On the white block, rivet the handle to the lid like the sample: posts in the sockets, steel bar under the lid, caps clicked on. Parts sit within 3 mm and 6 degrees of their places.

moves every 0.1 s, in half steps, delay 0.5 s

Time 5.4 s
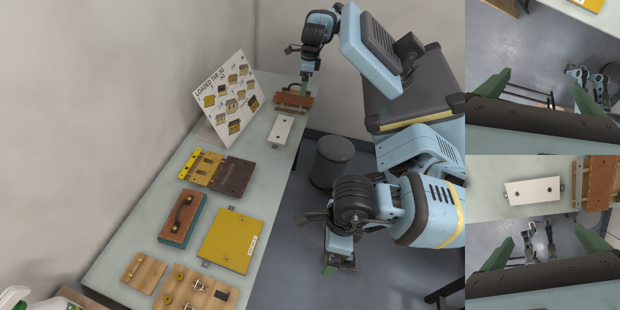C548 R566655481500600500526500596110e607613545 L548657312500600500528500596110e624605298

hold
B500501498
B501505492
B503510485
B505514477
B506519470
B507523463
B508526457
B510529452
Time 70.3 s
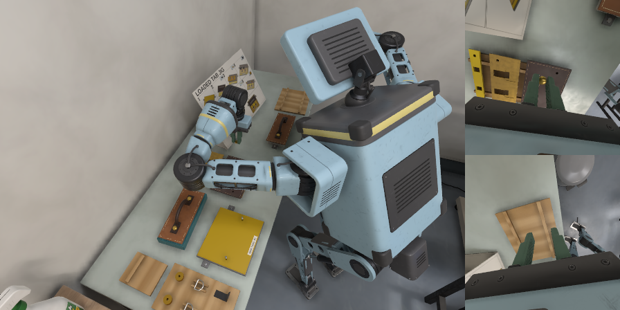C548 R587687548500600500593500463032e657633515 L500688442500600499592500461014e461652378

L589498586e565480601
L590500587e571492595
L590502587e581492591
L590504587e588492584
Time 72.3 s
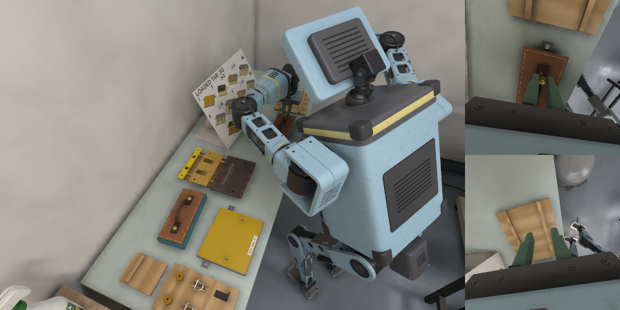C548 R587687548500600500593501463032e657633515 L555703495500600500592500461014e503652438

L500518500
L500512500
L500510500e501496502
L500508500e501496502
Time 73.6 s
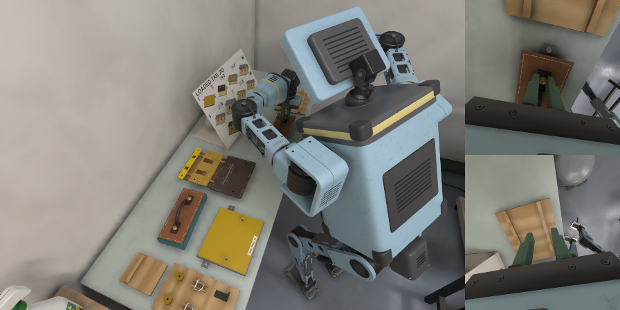C548 R588687548499600500593501463032e657633515 L555709495501600500592500461014e503654438

L500488500
L500484500
L500488500
L500494500
hold
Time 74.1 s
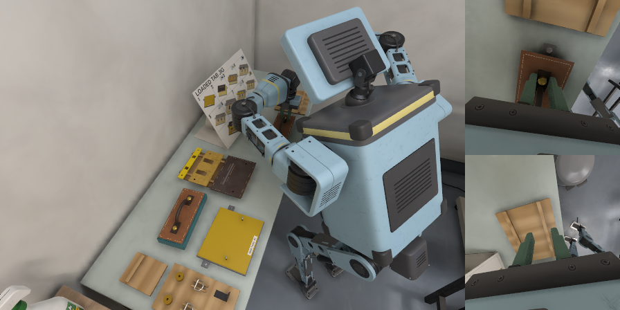C548 R588687548500600500593501463032e657633515 L555709495501600500592500461022e503654438

L500500500500500500478
hold
hold
hold
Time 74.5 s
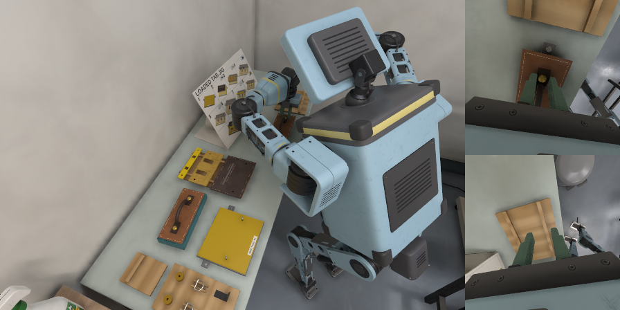C548 R588687548499600500593501463032e657633515 L555707495500600500592500461022e503653438

hold
L500504500
L500508500
L500512500
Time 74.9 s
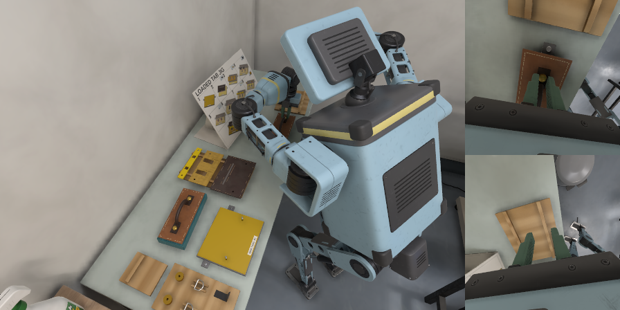C548 R588687548500600500593501463032e657633515 L555707495500600500592500461000e503653438

L500514500
L500518500
L500522500
L500526500
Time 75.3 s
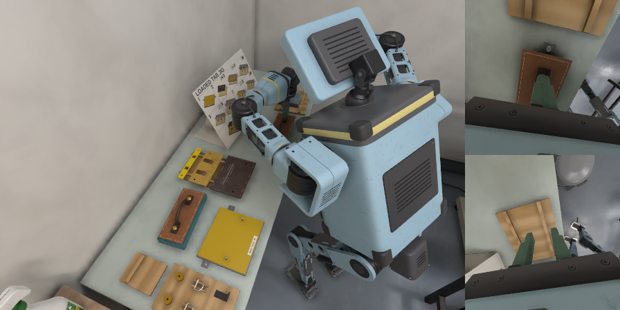C548 R588687548500600500593501463032e657633515 L555707495500600500592500461000e503654438

L500528500498500501500
L499528498
hold
hold
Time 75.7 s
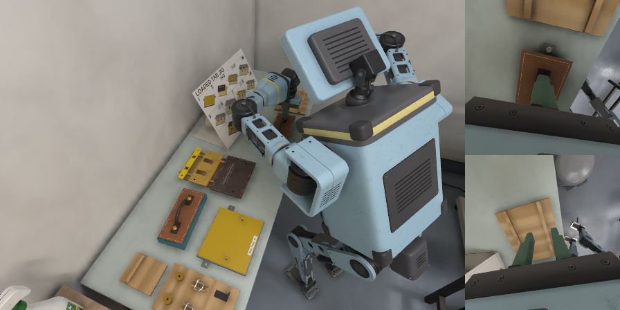C548 R588687547499600500593501463032e657633515 L555708495501600501592500461000e503654438

L500510500
L500488500497500499540
L500448500500500500540
L500410496500500500540e499448498
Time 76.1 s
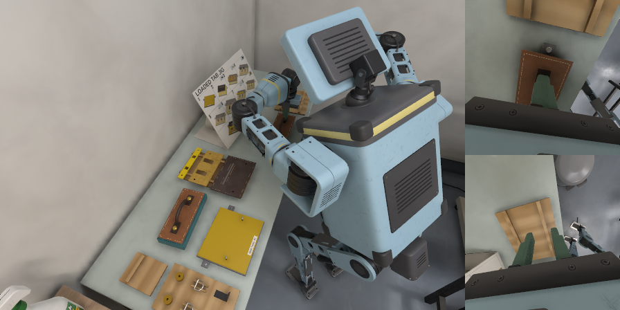C548 R588687547499600500593501463032e657633515 L555708495500600501592500461000e503654438

L497396476500500500540e485438488
L495406454500500500528
L491430437
L490452431
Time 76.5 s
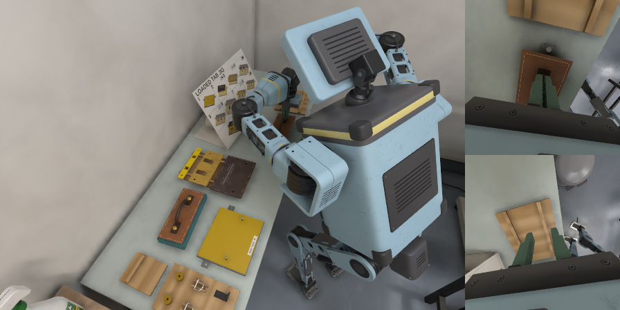C548 R587687548500600500593500463032e657633515 L555704496500600500592500461018e503652438

L492472442
L494484461
L498494482
hold
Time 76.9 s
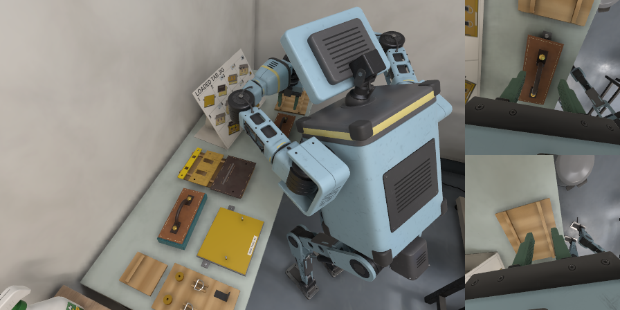C548 R588687548499600500593501463032e657633515 L554685487500600500592500462060e498642435

hold
L500500500
hold
hold
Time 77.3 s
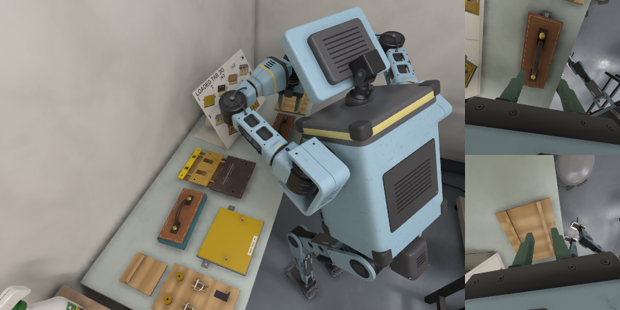C548 R588687548499600500593501463032e657633515 L552681478500600500592500462060e493640431

hold
hold
hold
hold
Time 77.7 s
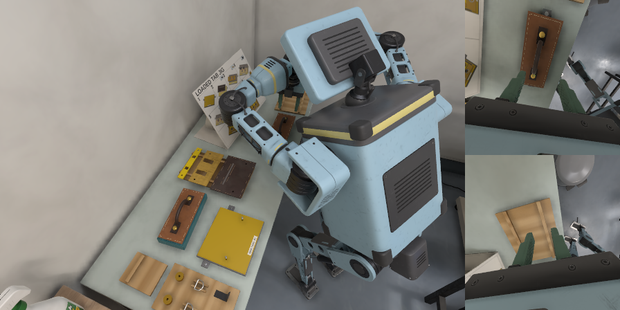C548 R588687548499600500593501463032e657633515 L553680478500600500592500462060e493640431

hold
hold
hold
hold
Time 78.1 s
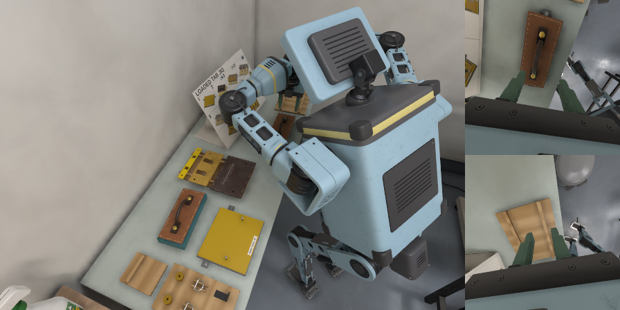C548 R588687548500600500593501463032e657633515 L552680478500600500592500462060e493640431

done
